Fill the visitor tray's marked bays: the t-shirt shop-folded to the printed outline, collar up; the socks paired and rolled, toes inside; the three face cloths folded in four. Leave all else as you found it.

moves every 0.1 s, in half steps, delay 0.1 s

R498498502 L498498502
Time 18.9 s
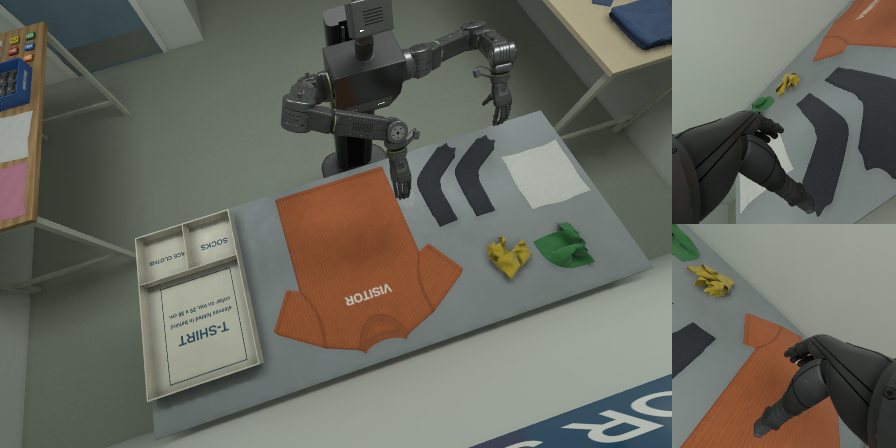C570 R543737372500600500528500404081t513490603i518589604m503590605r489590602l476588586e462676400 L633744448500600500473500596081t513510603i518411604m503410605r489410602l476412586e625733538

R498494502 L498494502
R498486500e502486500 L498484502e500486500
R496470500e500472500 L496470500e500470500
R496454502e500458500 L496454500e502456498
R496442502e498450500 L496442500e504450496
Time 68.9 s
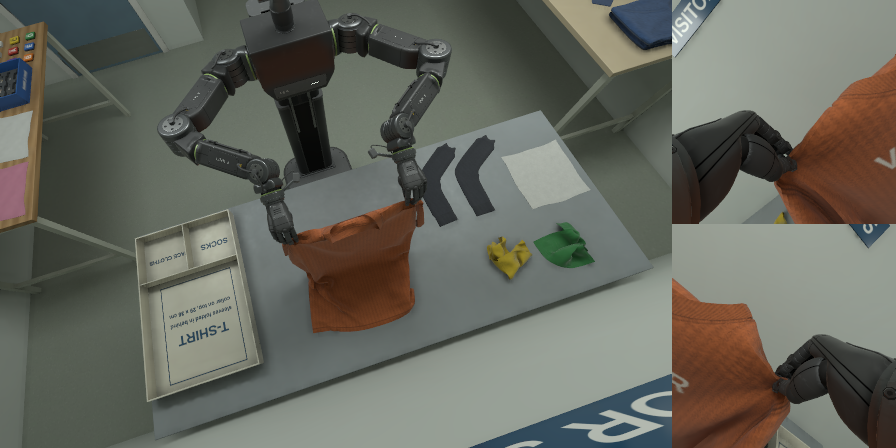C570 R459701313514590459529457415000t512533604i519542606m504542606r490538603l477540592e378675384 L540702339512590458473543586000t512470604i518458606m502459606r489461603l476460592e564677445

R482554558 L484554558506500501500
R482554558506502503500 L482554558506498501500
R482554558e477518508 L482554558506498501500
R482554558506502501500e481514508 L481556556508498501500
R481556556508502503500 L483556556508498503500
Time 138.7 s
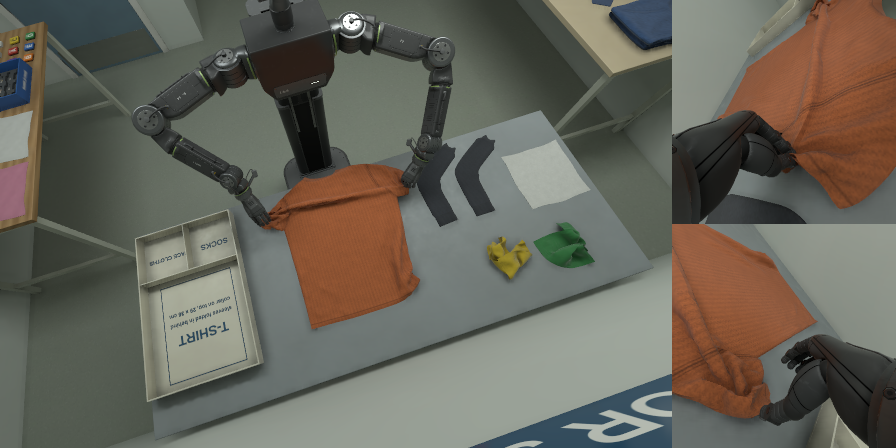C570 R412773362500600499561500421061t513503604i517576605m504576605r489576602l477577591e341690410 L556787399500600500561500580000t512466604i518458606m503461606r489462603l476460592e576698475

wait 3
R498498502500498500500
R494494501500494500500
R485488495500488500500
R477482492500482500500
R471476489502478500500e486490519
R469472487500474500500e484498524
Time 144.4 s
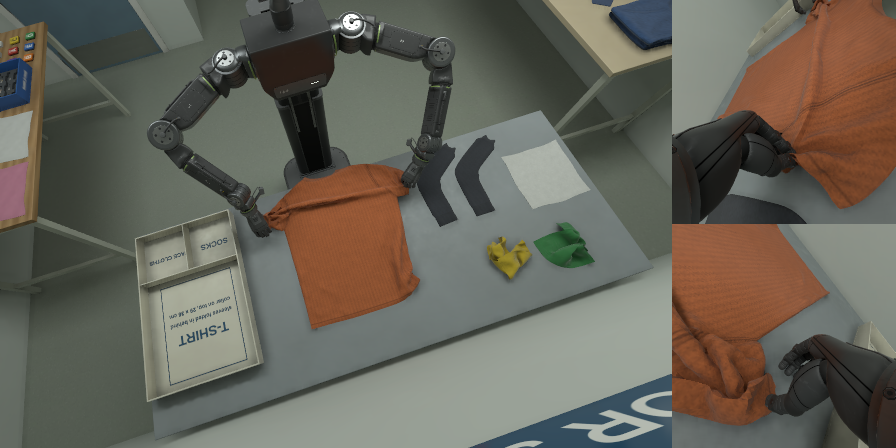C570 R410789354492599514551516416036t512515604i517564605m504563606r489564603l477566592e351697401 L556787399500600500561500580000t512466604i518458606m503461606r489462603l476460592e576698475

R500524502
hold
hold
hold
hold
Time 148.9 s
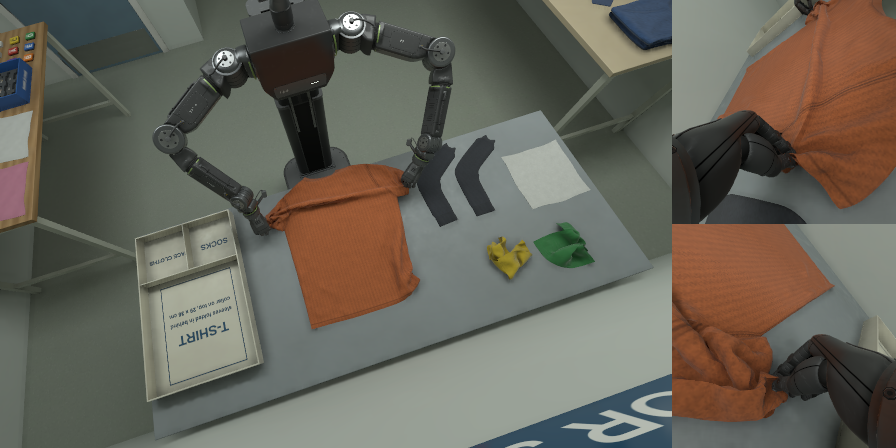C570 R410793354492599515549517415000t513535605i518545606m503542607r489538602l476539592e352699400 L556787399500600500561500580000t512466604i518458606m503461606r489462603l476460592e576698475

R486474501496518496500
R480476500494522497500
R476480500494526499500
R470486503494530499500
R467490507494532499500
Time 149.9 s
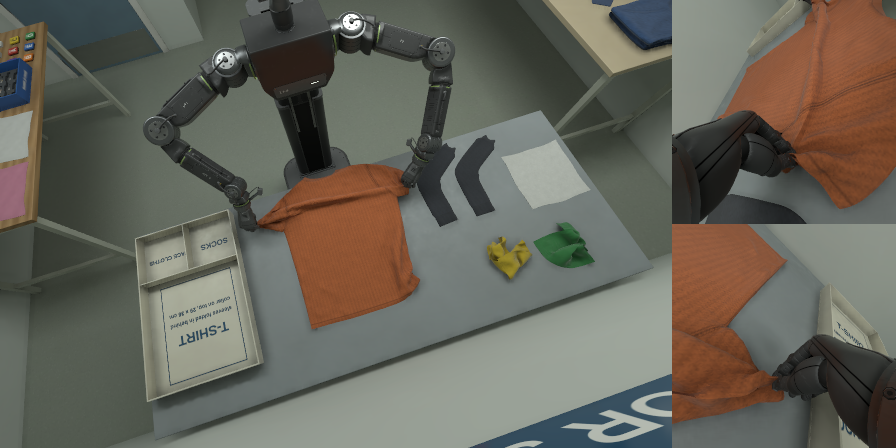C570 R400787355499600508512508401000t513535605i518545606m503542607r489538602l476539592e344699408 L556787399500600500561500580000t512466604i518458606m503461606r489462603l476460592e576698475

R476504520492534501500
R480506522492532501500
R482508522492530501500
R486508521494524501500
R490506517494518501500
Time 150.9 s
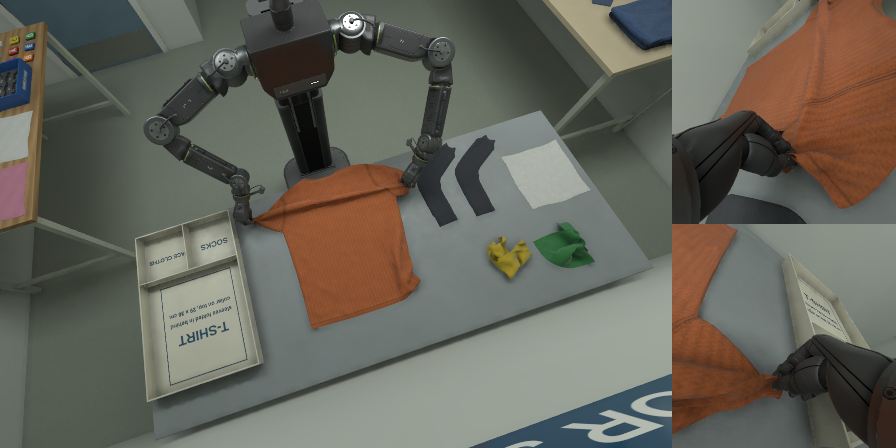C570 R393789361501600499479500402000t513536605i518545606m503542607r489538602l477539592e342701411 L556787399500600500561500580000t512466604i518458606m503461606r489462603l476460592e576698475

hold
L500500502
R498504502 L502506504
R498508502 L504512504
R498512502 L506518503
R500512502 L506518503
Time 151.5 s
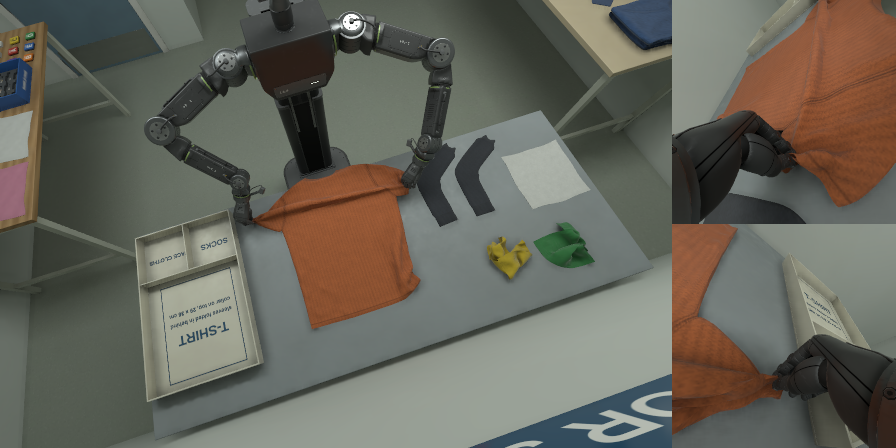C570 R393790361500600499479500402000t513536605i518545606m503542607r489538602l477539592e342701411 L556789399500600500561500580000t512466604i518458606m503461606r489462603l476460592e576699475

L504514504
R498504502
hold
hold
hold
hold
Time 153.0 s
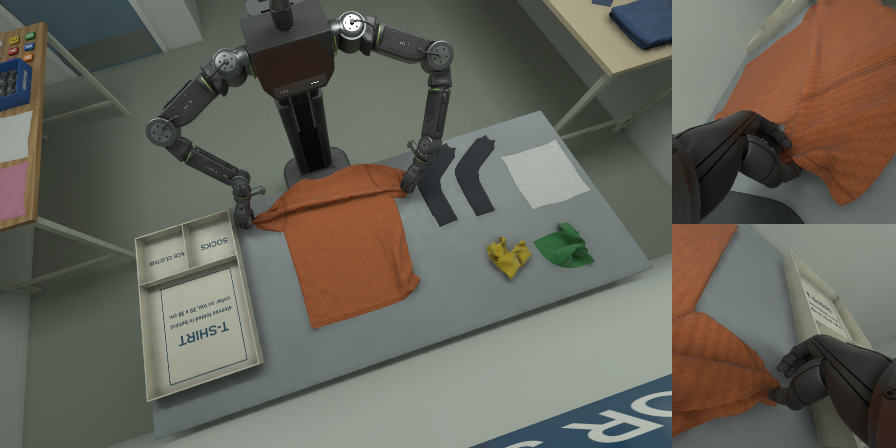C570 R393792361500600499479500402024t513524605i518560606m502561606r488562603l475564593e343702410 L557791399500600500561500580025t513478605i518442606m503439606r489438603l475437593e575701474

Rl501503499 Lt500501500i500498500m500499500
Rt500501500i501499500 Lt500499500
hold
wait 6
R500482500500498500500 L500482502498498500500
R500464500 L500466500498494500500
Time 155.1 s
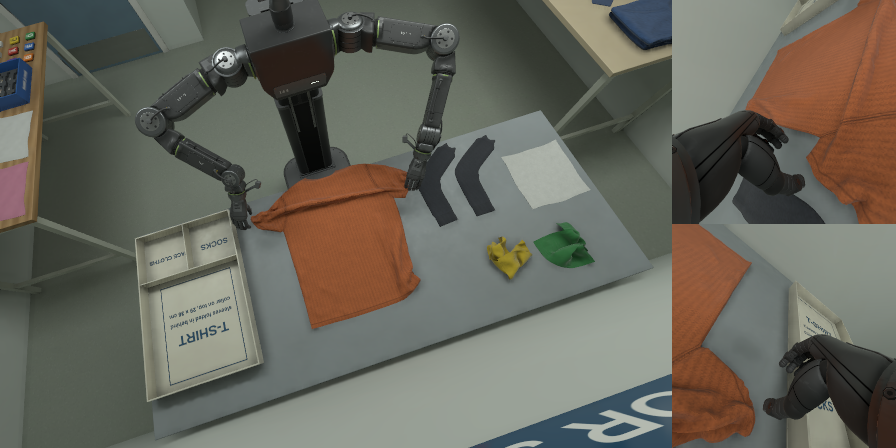C570 R398773355500600500495500400045t513510604i518568605m504568605r490569602l477570592e340695412 L557774394500600500533500595046t513490604i517432605m504432605r489432602l477430592e577689476

R560478456500480500500e538498454 L483478449500462500500
R568482451500480498500 L480480444498462500500
R575482446500480498500 L478482438498464500500
R583486444500480500500 L475486432498464500500
R590488439498478500500 L471488429500462500500
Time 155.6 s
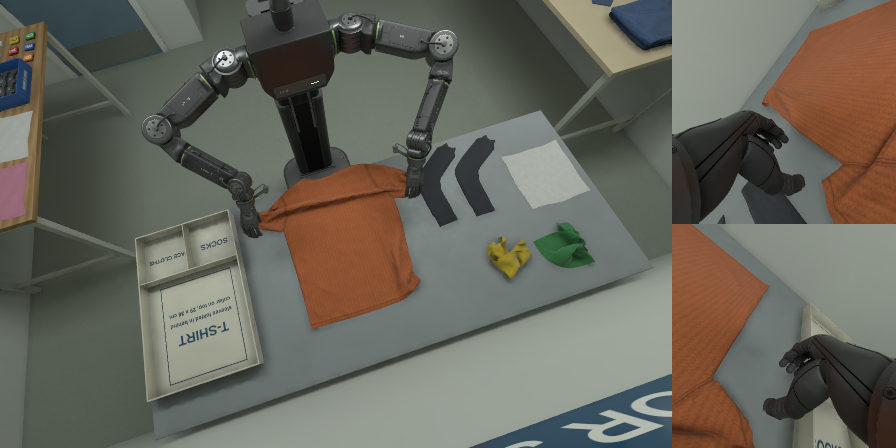C570 R412769345500600500511500401045t513510604i518568605m504568605r490569602l477570592e348696403 L554769382500600500505500600046t513490604i517432605m504432605r489432602l477430592e576689468

R596490434498480500500 L470488425500462500500
R594492435498480498500 L468492425498466500500
R590492437498482498500e587502447 L469494429498470500500
R577494448498486500500 L472496440498474500500
R562496460498490500500 L479496452500480498500
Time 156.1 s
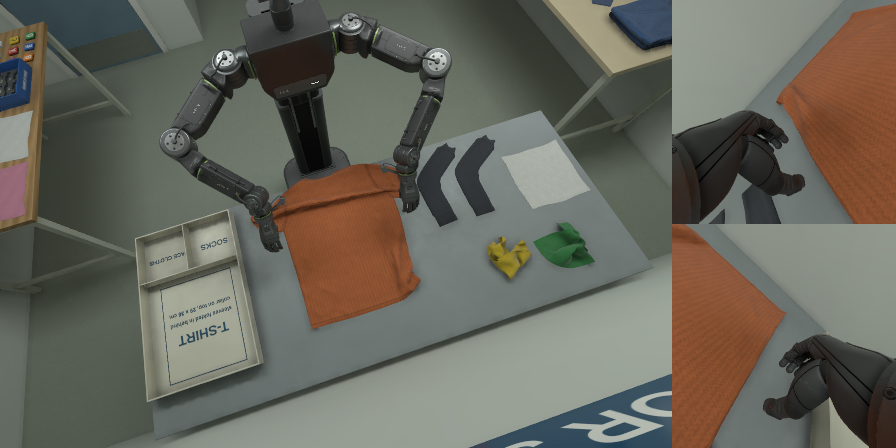C570 R432767331500600500526500403045t513510604i518568605m504568605r490569602l477570592e364697391 L548768365499600500479500598046t513490604i517432605m504432605r489432602l477430592e569693453

R538496476 L487496471500488498500
R517498490
L496498500
hold
hold
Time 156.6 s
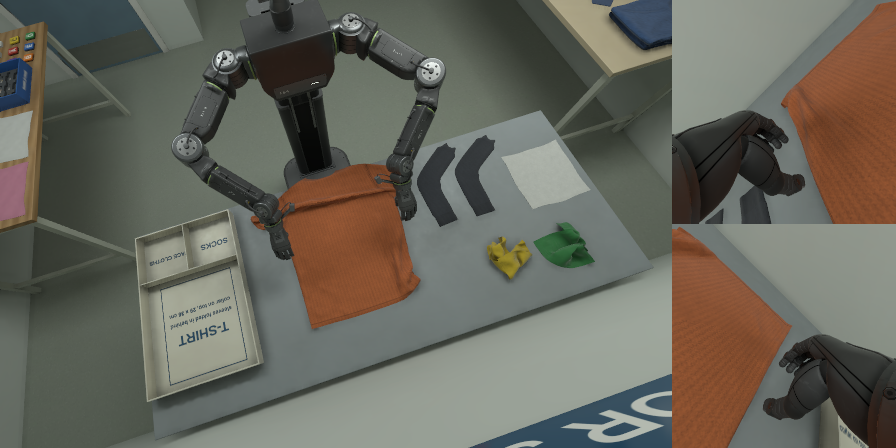C570 R441767325500600500530500405045t513510604i518568605m504568605r490569602l477570592e373697387 L545767359500600500469500595046t513490604i517432605m504432605r489432602l477430592e565694446

hold
hold
B502500500
B508500500
B516500500
B524500500
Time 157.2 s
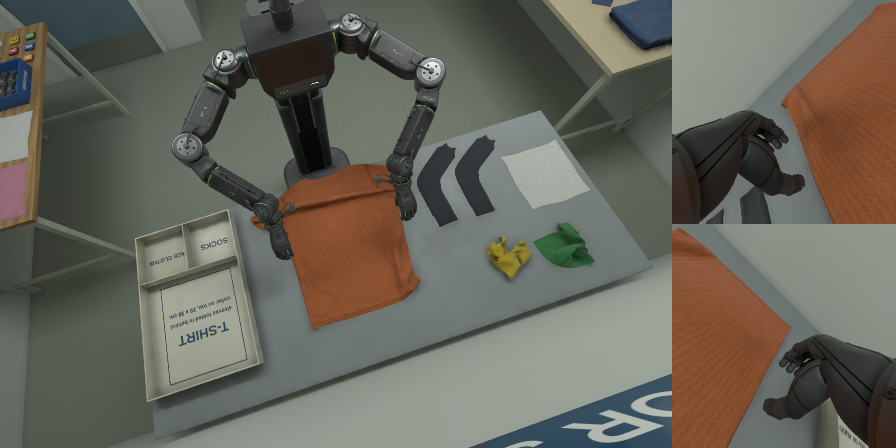C570 R441767325500600499530499405045t513510604i518568605m504568605r490569602l477570592e373697385 L545767358500600500470500595046t513490604i517432605m504432605r489432602l477430592e565694445

R502502496 B532500500
B539500501
B545500501
B549500500
B551500500
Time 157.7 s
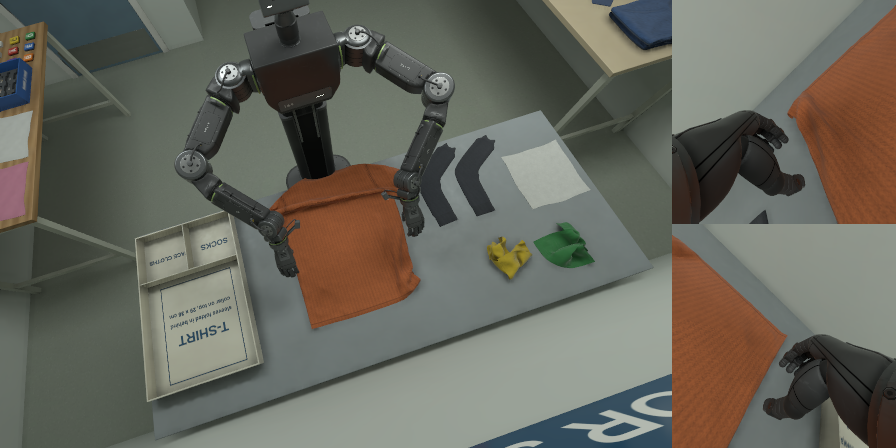C570 R447767307500600500530499405045t513510604i518568605m504568605r490569602l477570592e379698368 L551767341500600500469500595046t513490604i517432605m504432605r489432602l477430592e571694428

B552500501
B553500501
B551500500
B548500500
B544500501
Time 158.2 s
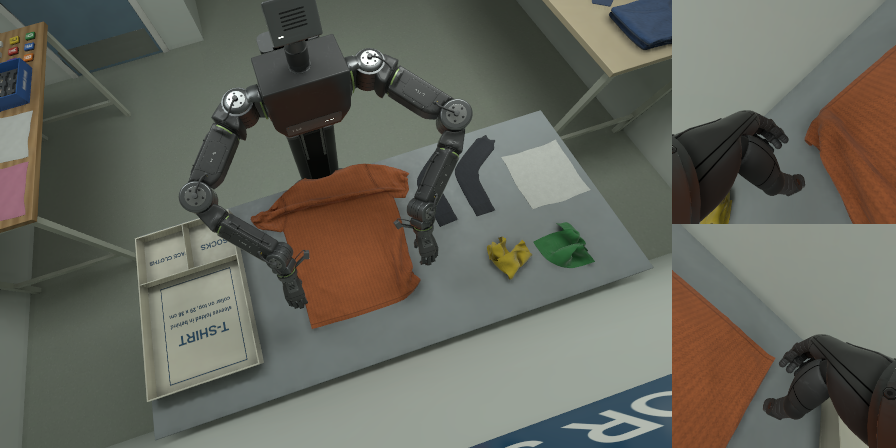C570 R455767283500600500530499405045t513510604i518568605m504568605r490569602l477570592e388697342 L559767317500600500469500595046t513490604i517432605m504432605r489432602l477430592e579694402

B538500501
B531500500
B524500500
B516500500
B508500500
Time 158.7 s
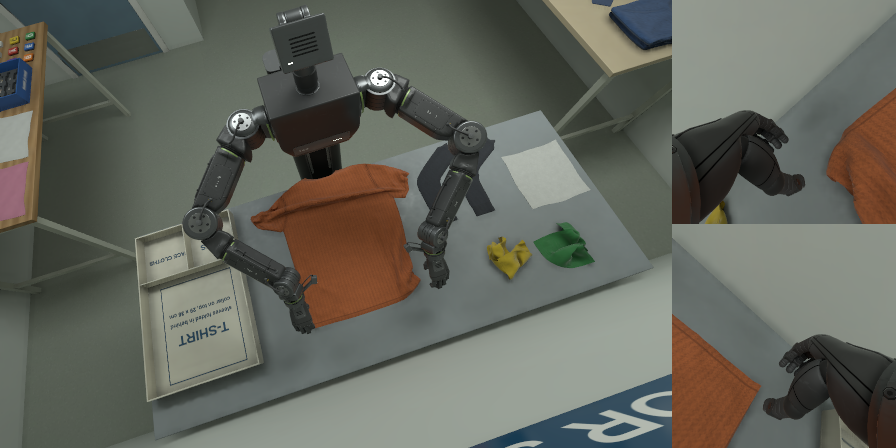C570 R462767262500600500531500405045t513510604i518568605m504568605r490569602l477570592e393697324 L566767296500600500469500595046t513490604i517432605m504432605r489432602l477430592e586694384

hold
hold
hold
hold
hold
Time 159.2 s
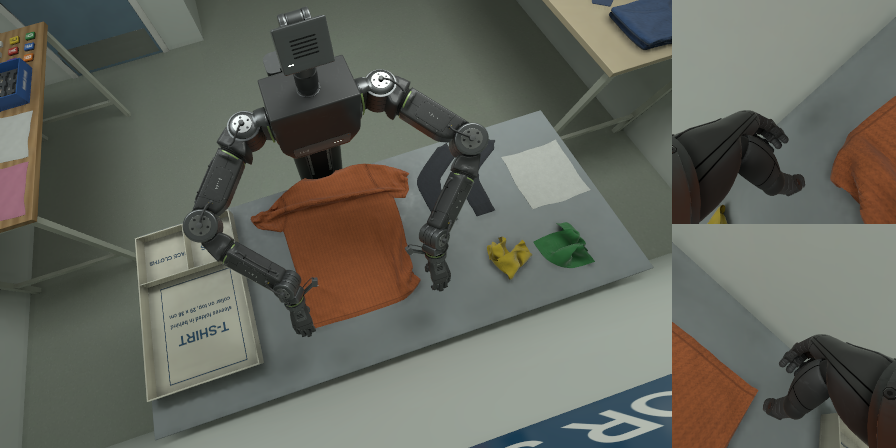C570 R462767261500600499531499405045t513510604i518568605m504568605r490569602l477570592e394697322 L566767295500600500469500595046t513490604i517432605m504432605r489432602l477430592e586694382

R498506500t500502500i500499500r500498500l500498500 L496506502500494500500
R496514502t500507500i499497500m500499500 L492512505500488500500
R494524505t500502500i500499500l500499500 L487522507500480500500
R494530503t500504500i500498500 L483530508500474500500
R494538503t500498500i500501500 L481538508500466500500
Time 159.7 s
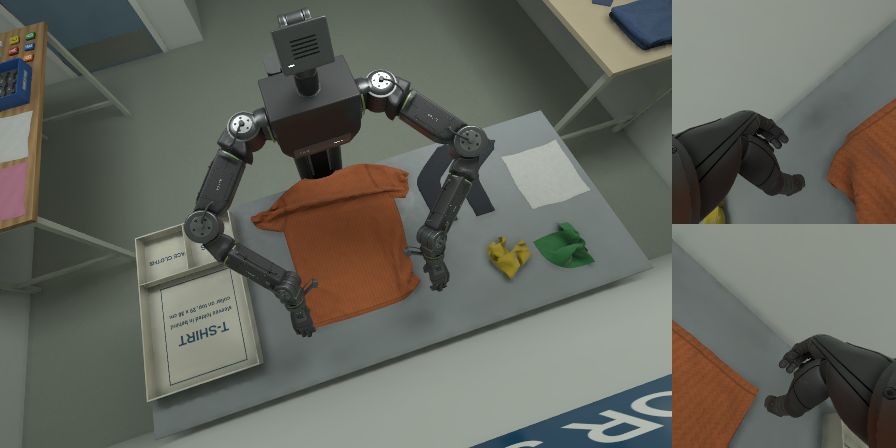C570 R462769260500600500531499405040t513514604i518566605m504568605r490567602l477569592e395699322 L565769295500600500463500593046t513490604i517432605m504432605r489432602l477430592e585696381

R494544503 L481544508500464500500
R494546503500500500500i500501500 L483546508500462500500
R494548503 L487546507498462500500
R496546502 L488546505498468500500
R496548502 L492548505500474498500e467528475
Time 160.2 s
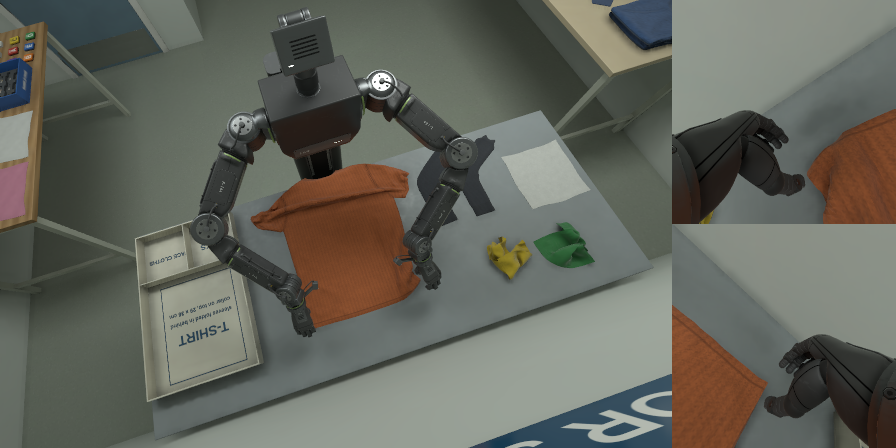C570 R461778260500600500531500405042t513513604i518567605m504567605r490567602l477569592e396704322 L562778296500600501442499582046t513490604i517432605m504432605r489432602l477430592e580703377

R498548502 L496548504500484498500
R498548502 L496546502500490500500
R500546502e524520500 L498542502500494500500
R498540502 L498540504500494500500
R500534504 L498532504
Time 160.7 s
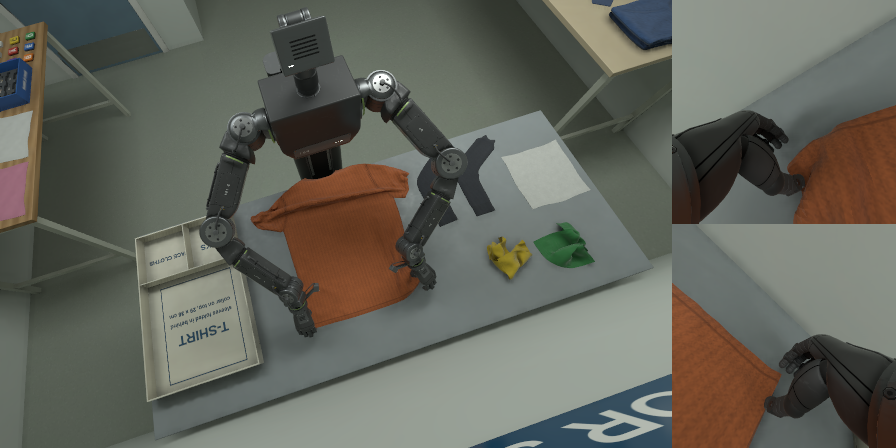C570 R460790260500600500531500405042t513513604i518567605m504567605r490567602l477569592e400709323 L561790297500600500430500571046t513490604i517432605m504432605r489432602l477430592e575709374

R498526504 L498526504
R500514502500500500500 L500514502500498500500
hold
R498506502
hold
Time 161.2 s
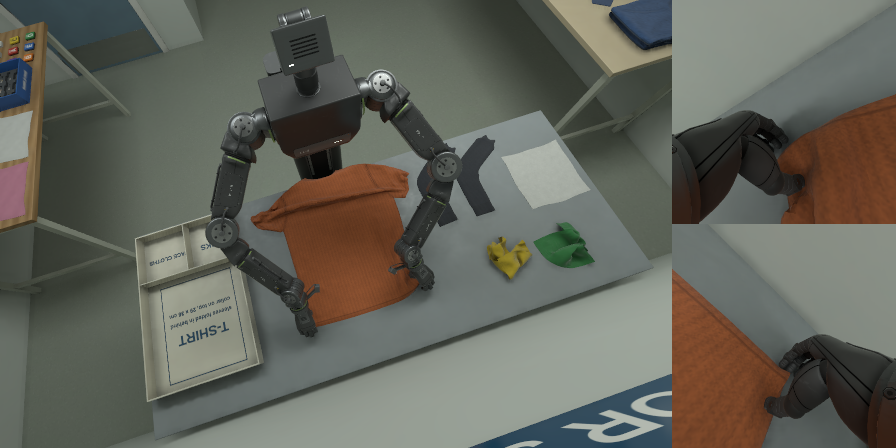C570 R460794260500600500531500405042t512512604i518567605m504567605r490567602l477569592e402711323 L561795297500600500428500570045t513490604i517432605m504432605r489432602l477430592e572712373

Rt500499501 Lt500500501
hold
Rt500502500i500498500m500498500r500497500l500497500 Lt500497500i500503500m500502500r500503500l500502500
Rt500505500i500495500m500496500r500495500l500495500 Lt500495500i500505500m500505500r500505500l500504500
Rr500495500 Li500505500r500505500l500504500
Ri500496500m500496500r500495500l500495500 Lt500495500i500505500m500505500r500505500l500504500
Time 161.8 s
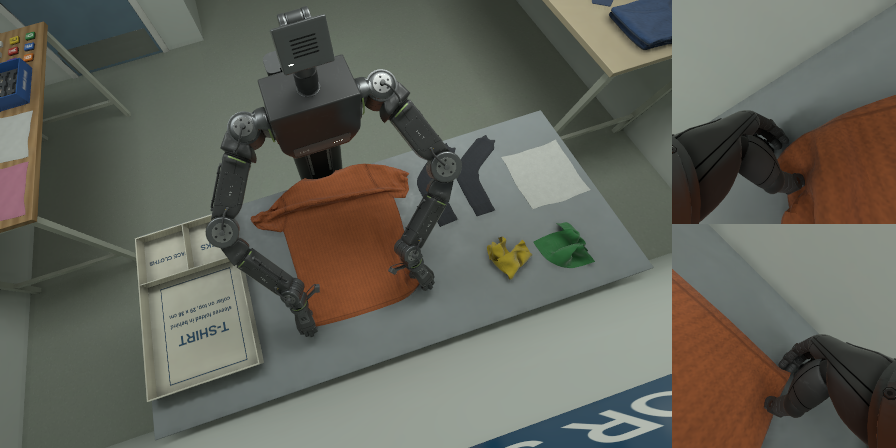C570 R460794261500600501531500405040t512513604i518565605m504566605r490565602l477566592e402711323 L560795297500600501428499570042t513488604i517434605m504433605r489434602l477432592e572712373

Ri500496500m500496500r500495500l500495500 Lt500496500i500505500m500504500r500506500l500504500
Rt500505500i500496500m500496500r500495500l500495500 Lt500496500i500504500m500504500r500506500l500504500
Ri500496500m500496500r500495500l500495500 Lt500496500i500505500m500504500r500506500l500504500
Ri500496500m500496500r500495500l500495500 Lt500495500i500504500m500504500r500506500l500504500
Rt500506500i500496500m500496500r500495500l500495500 Lt500495500i500504500m500504500r500506500l500504500
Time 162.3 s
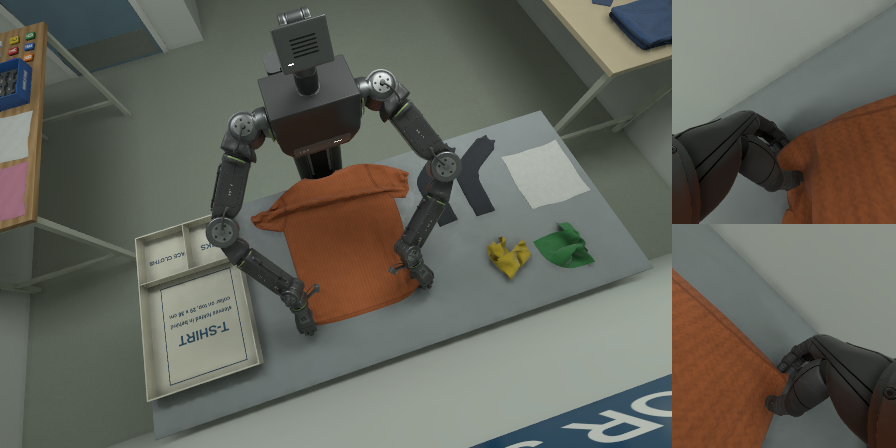C570 R460794261500600501531501405032t512514604i518558605m504560605r490557602l476559592e402711323 L560794297500600501428499570031t513485605i517441605m504440605r489442602l477438592e572712373

Ri500496500m500496500r500495500l501494500 Lt500495500i500505500m500504500r500506500l500505500
Rt500506500i500496500m500496500r500495500l501494500 Lt500494500m500504500r500506500l500505500
Rt500507500i500496500m500496500r500495500l500494500 Lt500494500i500505500m500504500r500506500l500505500
Ri500496500m500496500r500495500l500495500 Lt500494500i500505500m500504500r500506500l500506500
Rt501503499i500495500m500496500r500494500l500495500 Lt500494500i500505500m500504500r500506499l500506500
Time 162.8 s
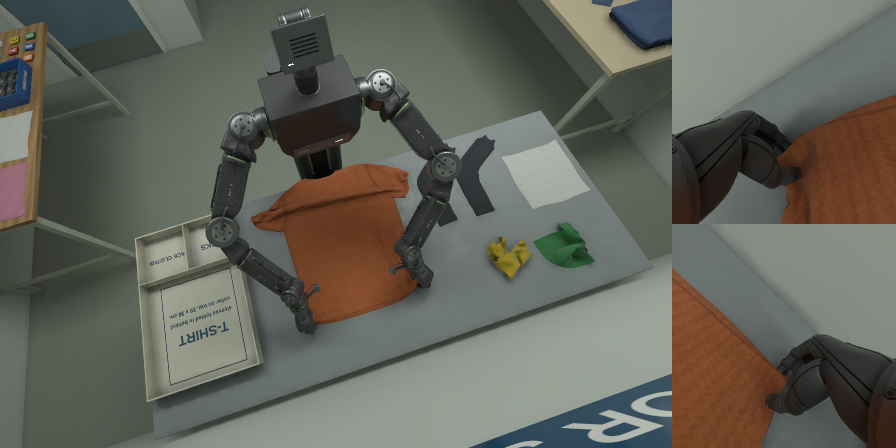C570 R460794261500600501531501405025t512516605i518553605m504554605r490550602l477550592e402711323 L560794297500600500428499570020t512479605i517448605m504446605r489452603l477445592e572712373

Ri500495500m500496500r500494500l500494500 Lt500493499i500505500m500504500r500506499l500506500
Ri500495500m500496500r500494500l500494500 L500502500t500493499i500505500m500505500r500506500l500506500
Rt500502500i500495500m500496500r500494500l500494500 Lt500493499i500505500m500505500r500505500l501506500
Ri500495500m500496500 Li500506499m500505500l501506500
Ri500495499m500496500 Lt500495500i500506499m500505500l501506500
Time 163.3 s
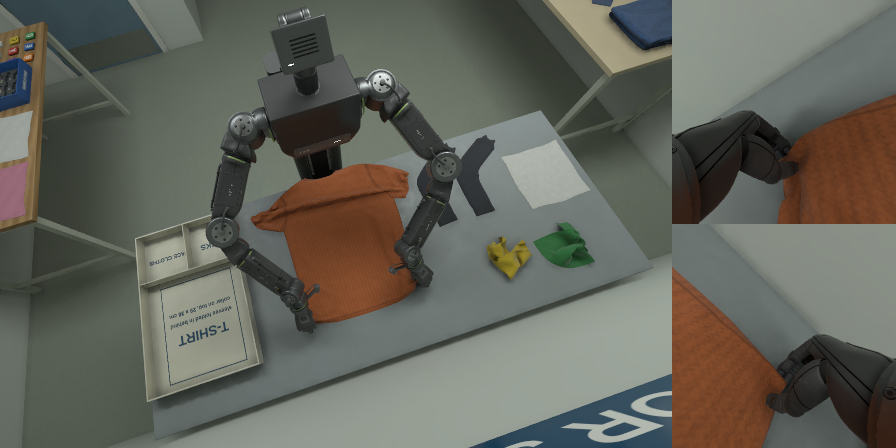C570 R460794261500600501531500405018t512516604i518546605m504548605r490541603l476542592e402711323 L560794297500600500428499570006t512472604i517455606m504453605r489460602l476454592e572712373

Ri500494499m500496500 Lt501494500i500506499m500505500
Rm500496500 Lt500498500m500506500
Rm500495500 Lm500507499
Rm500495500 Lt501487496i499506498m500504497
Rt501514498i499498499m500499499 Lt503470487i498514494m500507495
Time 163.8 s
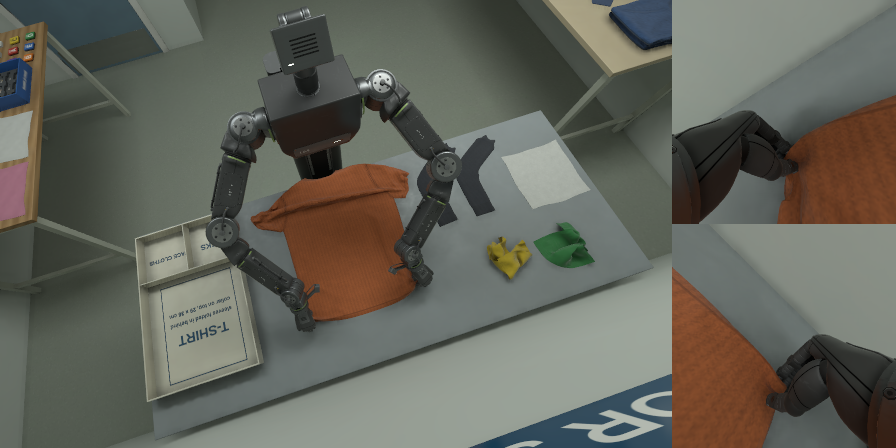C570 R460794261500600500531500405011t512517604i518539604m504542605r490539603l476540592e402711323 L561794297500600500428500570002t512473606i518458605m504457607r489462602l477460592e572712373

Rt503531491i498489495m500495497 Lt506457475i497522488m501511492
Rt506544480i497482489m501492494 Lt507455471i497525486m501513492
Rt507540477i497479487m501491494 Lt507455470
Rt507541476i496478486m502488493 Li497525485m501514492
hold
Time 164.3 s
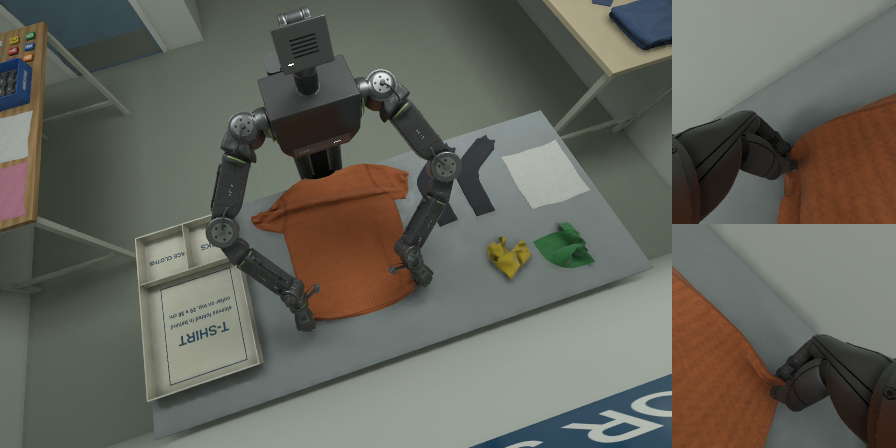C570 R460795261500600500531500405000t512526603i518538604m502540604r490539603l476540592e402712323 L560794297500600500428499570000t513470605i518458606m504457606r489462602l477460592e572712373

Rt507541476m502486493 Li497526485
Rt507541475
Rt507542475
hold
R500504502
R500500502t507542474 L502498500500502500500
R500496502 L506494495500504500500
R500490500 L509488493500506500500
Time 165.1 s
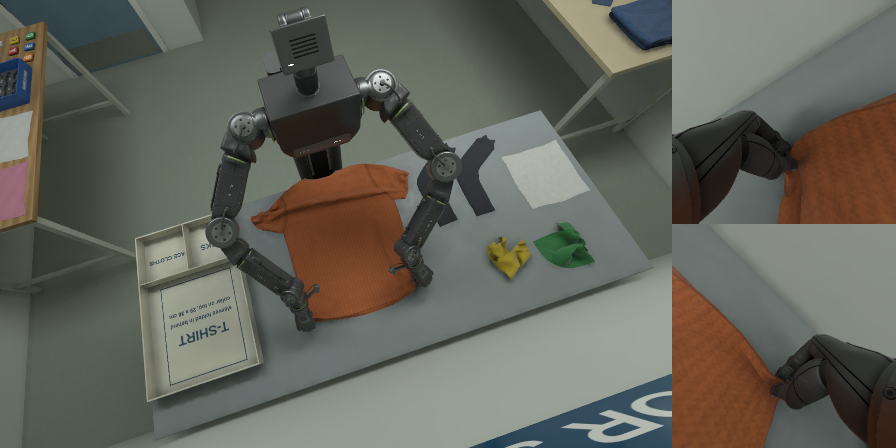C570 R460794260500600500531500405000t512527604i518539604m503540606r490539603l476540592e402712323 L560794297500600500428500570000t513470605i518457606m505457606r489462602l477460592e572712373

R500484498 L513484491498508498500
R502482496 L513484489498510498500
R503486492498500500500m502485491 L515488485498514498500
R505490485496500498500 L516492480498516498500
R508494479494500499500 L516494476496516496500
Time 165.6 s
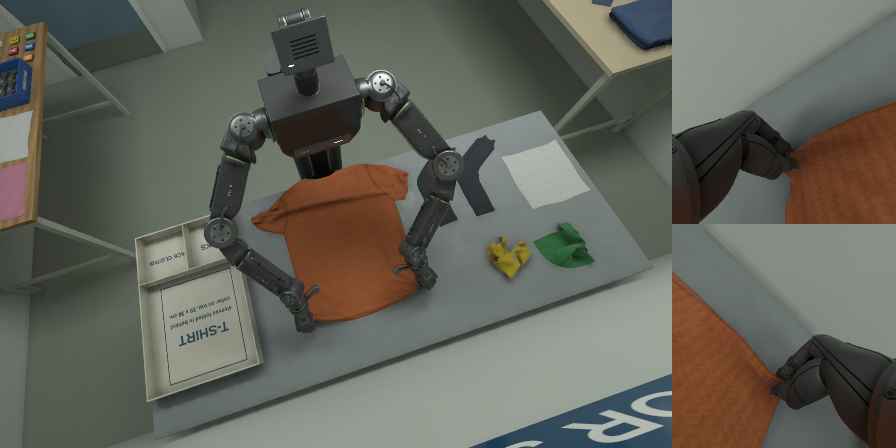C570 R461792259500600500531500405000t512527604i518538604m503540606r490539603l476540592e402710323 L563792294501600500434501575000t513470605i518457606m505457606r489462602l477460592e573711373

R510496475 L516496474496516496500
R509496473494500499500 L514496475494516497500
R509496473494500499500 L514496475494516497500
R509498473494500499500 L512498477494514497500
R507498473494500499500 L510498477496512496500
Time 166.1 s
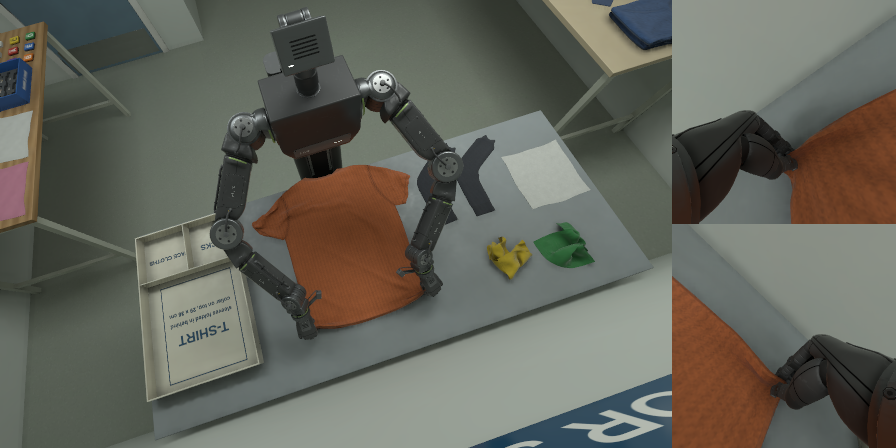C570 R463791253501600496531495405000t512527604i518538604m503540606r490539603l476540592e406711322 L567791287503600496444505583000t513470605i518457606m505457606r489462602l477460592e572711372

R508498475494500499500 L508498477496512496500
R508498475494500499500 L508498475494510497500
R510498475494500497500 L508498475494508497500
R508498475494500497500 L508498477494508497500e481502486
R508498475492500499500 L508498479494508497500e480502484
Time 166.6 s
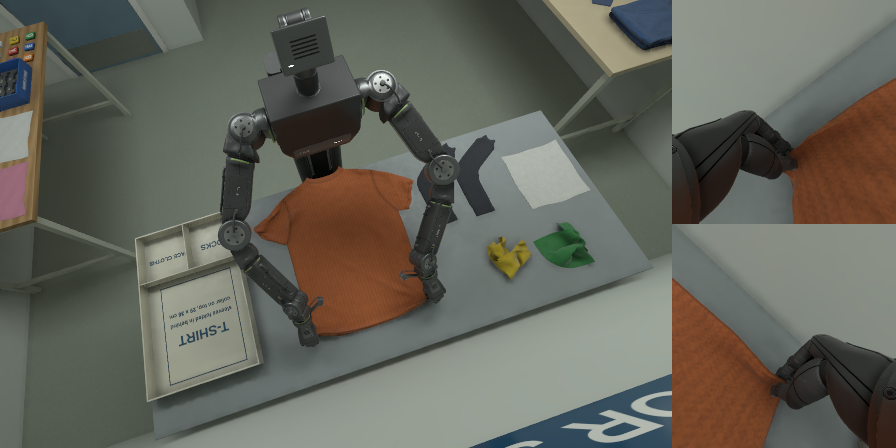C570 R465791246503600492531491405000t512527604i518538604m503540606r490539603l476540592e411713321 L569791281505600492451509587000t513469605i518457606m505457606r489462602l477460592e570712370

R508498475494500499500 L506498479494508499500
R508498479494500499500 L504498482494508499500
R504498483 L505500485496506498500
R505498487496500498500 L503498490496504498500
L502498496498502498500
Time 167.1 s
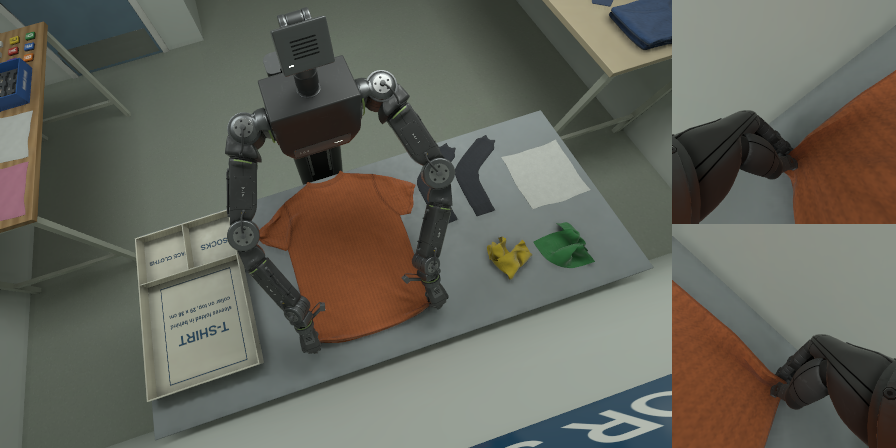C570 R467791241504599488531487406000t512527604i518538604m503540606r490539603l476540592e417714321 L570791277506599488456513589000t514469605i518457606m505457606r489462602l477460592e567712368

hold
L500498502
hold
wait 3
R499498506
L499498506
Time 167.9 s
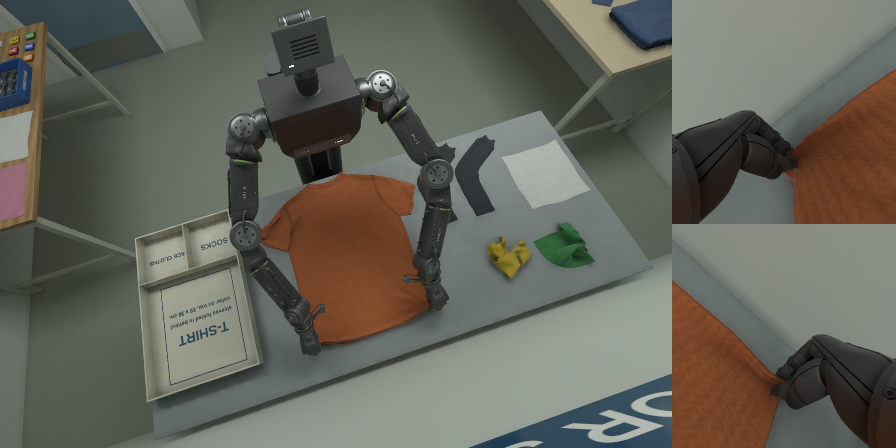C570 R467791240505599487531486406000t512528604i518538604m503540606r490539603l476540592e419715321 L571791276506599487457514589000t514469605i518457606m505457606r489462602l477460592e566713367

R499498506
hold
hold
R500506502 L502506500
R502512500 L504512500
L504512500
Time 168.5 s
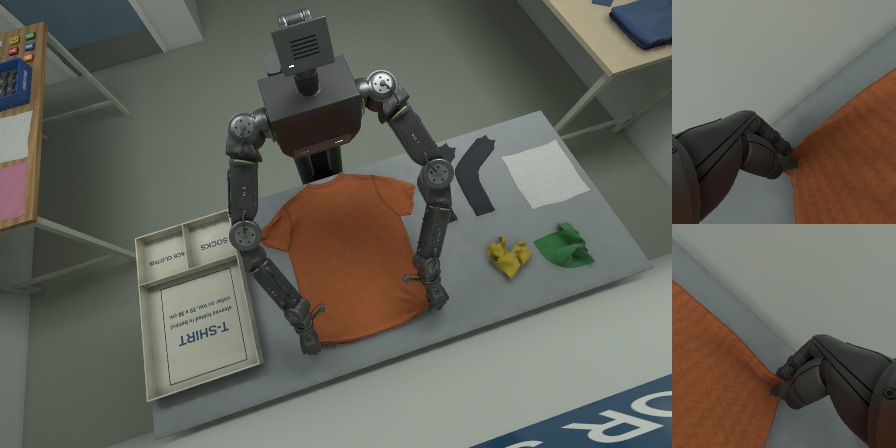C570 R467792240505599487531486406000t512528604i518538604m503540606r490539603l476540592e419715322 L571792276506599487457514589000t514469605i518457606m505457606r489462602l477460592e566713368

R500504502
hold
hold
hold
Rt506538479i497481489m502489493r499502500l499502500 Lt505460475i497523487m500511493r500497501l499498500
Rt503520492i499499498m501504498r499510501l498511502 Lt502480491i499503498m499498498r499489501l498492501
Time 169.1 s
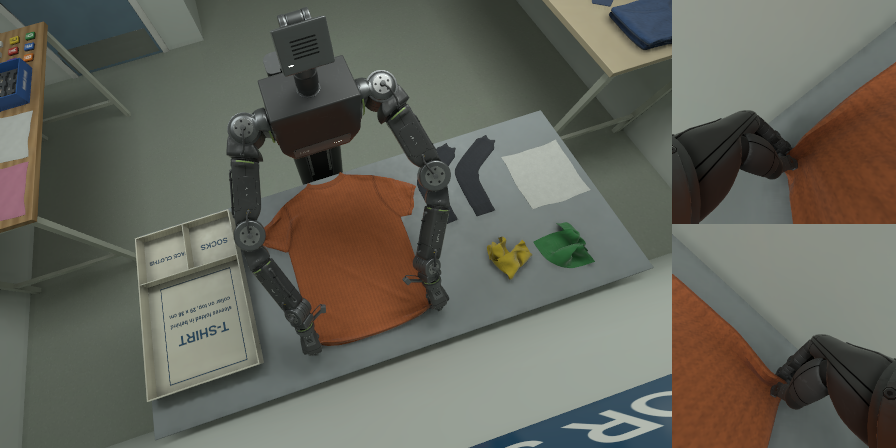C570 R467793239505599487531486406000t512528604i518538604m503540606r490539603l476540592e421716322 L571793276506599487457514589000t514469605i518457606m505457606r489462602l477460592e564714367

Rt501494500i500520501m500520499r498523501l499525501 Lt499508499i500484501m500482500r498478501l498477501
Rt500484501i500526501m500522500r500525500l501525500 Lt499519500i500478499m500478500r500475500l500475500
Rt500478501i500525499m501518499 Lt499525500i500478498m502481499l502481499
Rt500485501i500515500m501512500r502509499l502508498 Lt500517500i500488498m501490499
Ri500505500m500506500r501504499l501504499 Lt500507500i500496500r501496499l501496499
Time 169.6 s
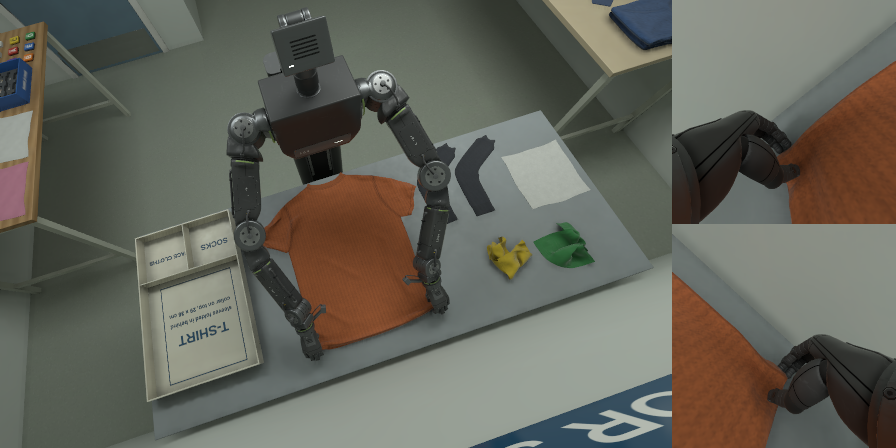C570 R467793239505599487531486406031t513518604i518562605m503561606r488563603l476565593e421716322 L571793276506599487457514589033t513482604i518437606m503437605r489437603l476435593e564714367

Rt500496500 Lt500501500i500501500
Ri500498500l500501500
Ri500499500 Lt500499500i500501500
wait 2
R498482504 L498482504500502500500
R499464506t500499501 L498464504500504500500
